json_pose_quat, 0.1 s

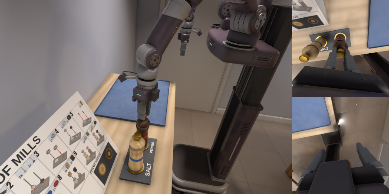R 266 -211 1064, 0 0 -100, 0 -100 0, 94. L 410 489 1020, 0 -1 -100, -35 -94 1, 24. Base. Camera 346 1034 1431, 9 -85 -52, -98 -16 8
{"right": {"position": [0.266, -0.211, 1.064], "rotation": [0.002, -1.000, -0.001, 0.001], "gripper": 0.094}, "left": {"position": [0.410, 0.489, 1.020], "rotation": [0.003, 0.984, -0.177, 0.001], "gripper": 0.024}, "base": [0.000, 0.000, 0.000]}

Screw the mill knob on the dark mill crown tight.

{"right": {"rotation": [0.001, -1.000, -0.001, 0.001]}, "left": {"position": [0.409, 0.489, 1.018], "rotation": [0.006, 0.912, -0.410, -0.001], "gripper": 0.000}}
